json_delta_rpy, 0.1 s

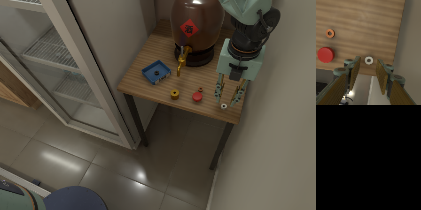R 709 -592 64, -1 2 -100, 0 -100 -2, 40. Base. Camera 207 -575 720, 49 28 -83, 37 -92 -9

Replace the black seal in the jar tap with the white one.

{}
